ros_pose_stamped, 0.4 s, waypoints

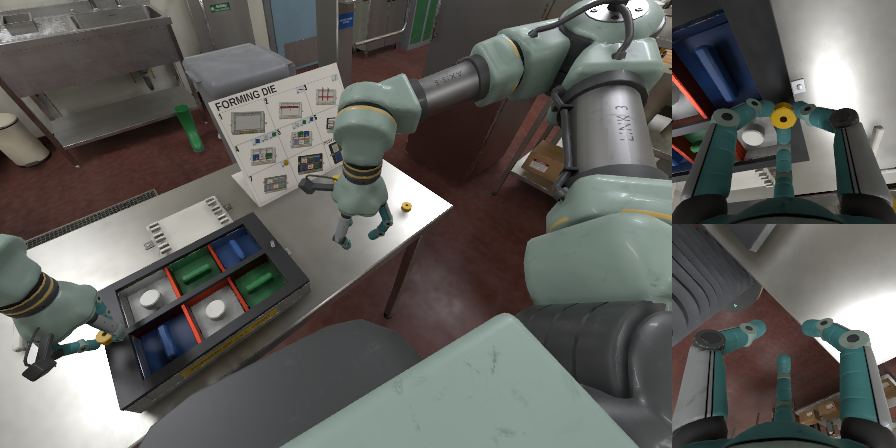R 374 -220 169, 0 0 -100, 47 -88 0, 48, tips 0 -32 146, 28 16 147, -28 16 147. L 428 267 85, 0 0 -100, -45 89 0, 24, tips 0 19 146, 17 -10 146, -17 -10 145. Base. Head -27 50. Camera 94 -35 591, 58 -29 -77, -45 -89 0
right_pose: {position: {x: 0.3743, y: -0.2199, z: 0.1692}, orientation: {x: 0.970, y: 0.243, z: 0.000, w: 0.000}}
right_gripper: {position: 0.0482}
right_thumb: {thumb_x: 0.0000, thumb_y: -0.0320, thumb_z: 0.1464}
right_index: {index_x: 0.0277, index_y: 0.0160, index_z: 0.1467}
right_middle: {middle_x: -0.0280, middle_y: 0.0160, middle_z: 0.1467}
left_pose: {position: {x: 0.4279, y: 0.2672, z: 0.0853}, orientation: {x: 0.231, y: -0.973, z: -0.002, w: 0.001}}
left_gripper: {position: 0.0235}
left_thumb: {thumb_x: 0.0000, thumb_y: 0.0192, thumb_z: 0.1460}
left_index: {index_x: 0.0172, index_y: -0.0102, index_z: 0.1461}
left_middle: {middle_x: -0.0172, middle_y: -0.0103, middle_z: 0.1454}
base: {forward: 0.0000, left: 0.0000, turn_left: 0.000}
head: {pan: -0.464, tilt: 0.868}

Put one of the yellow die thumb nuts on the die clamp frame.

right_pose: {position: {x: 0.4101, y: -0.3048, z: 0.1392}, orientation: {x: 0.970, y: 0.243, z: -0.001, w: 0.001}}
right_gripper: {position: 0.0492}
right_thumb: {thumb_x: 0.0000, thumb_y: -0.0322, thumb_z: 0.1463}
right_index: {index_x: 0.0286, index_y: 0.0169, index_z: 0.1467}
right_middle: {middle_x: -0.0290, middle_y: 0.0160, middle_z: 0.1467}
left_pose: {position: {x: 0.4279, y: 0.2672, z: 0.0953}, orientation: {x: 0.231, y: -0.973, z: 0.003, w: 0.001}}
left_gripper: {position: 0.0292}
left_thumb: {thumb_x: 0.0000, thumb_y: 0.0228, thumb_z: 0.1462}
left_index: {index_x: 0.0201, index_y: -0.0119, index_z: 0.1463}
left_middle: {middle_x: -0.0207, middle_y: -0.0119, middle_z: 0.1458}
base: {forward: 0.0000, left: 0.0005, turn_left: 0.000}
head: {pan: -0.463, tilt: 0.868}
